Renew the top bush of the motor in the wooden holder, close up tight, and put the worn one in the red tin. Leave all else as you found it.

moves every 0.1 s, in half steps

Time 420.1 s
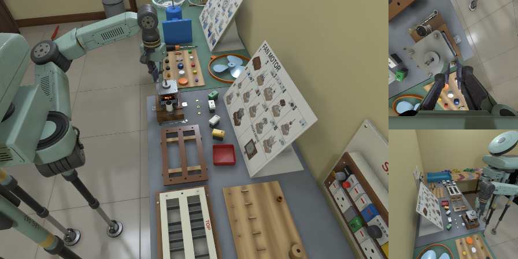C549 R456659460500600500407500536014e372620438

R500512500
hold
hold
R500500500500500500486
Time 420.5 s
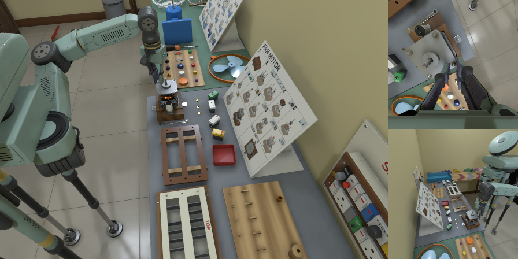C549 R456660460500600500407500536014e371620438

hold
hold
R500502500
hold
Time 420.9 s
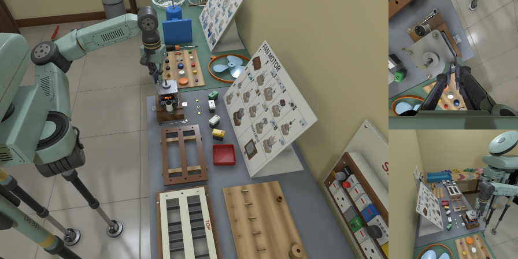C549 R456660460500600500407500536008e371620438

hold
hold
hold
hold
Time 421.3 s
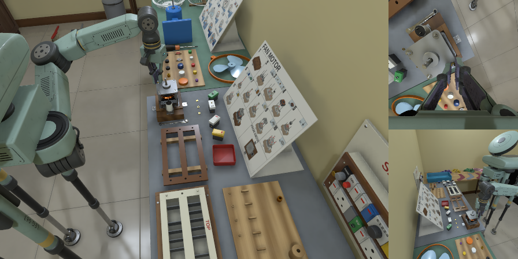C549 R456660460500600500407500536007e371620438

hold
R499502501500472500500
R497502500500442500500
R496502501500418500500
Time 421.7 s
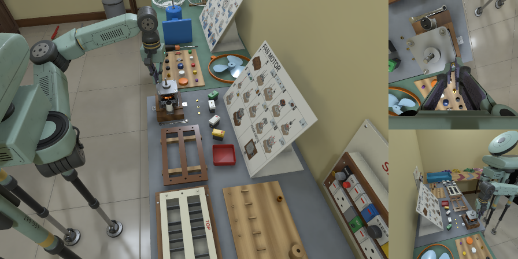C549 R456660460500600500400500508007e371619438

R494502500500402500500
R496502498500392500500
R494502497500390500500e492462483
R496502496500394500500
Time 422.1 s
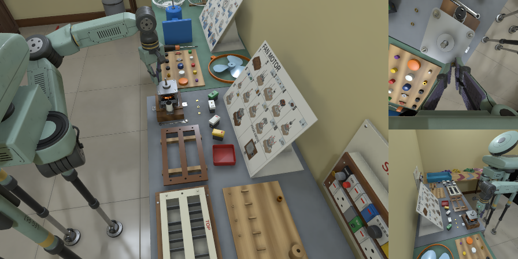C549 R455660460500600500425500434007e369612435

R496502496500394500500e496494496
R497500494500390500500
R499500496500390500500e499506501
R500500494500394500500e500506503
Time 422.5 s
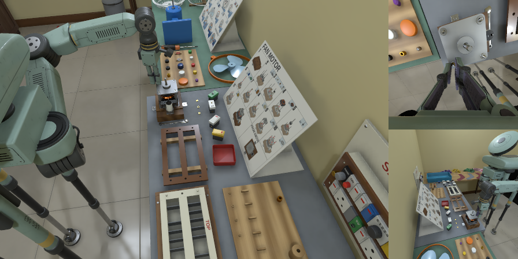C549 R454660459500600500497500400007e368611434

R500500494500392500500e501508504
R503500494500390500500e503498500
R504500496500392500500e503498500
R504500496500388500500e503498500
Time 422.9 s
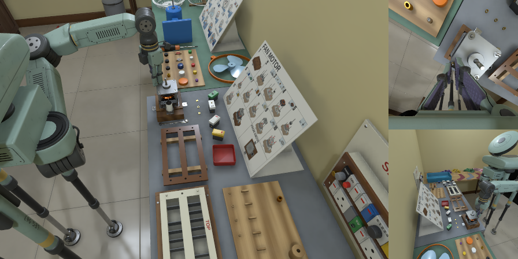C549 R455660457500600500572500430007e368611434

R506500497500392500500e504506504
R506500497500394500500e506502503
R506500500500400500510
R503500500500436500507
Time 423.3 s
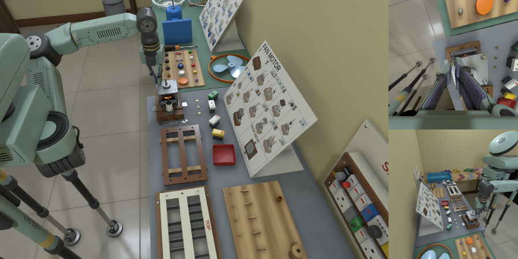C549 R456660457500600500600500498009e369610434

R501500501500476500500
R500500500
R500500500500508500500
R497500500500548500500
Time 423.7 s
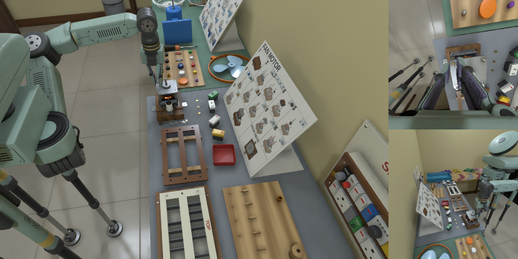C549 R456660457500600500600500496014e369609434

R496500501500588500500
R494500503500608500500
R494500503500612500500
R496500504500612500500
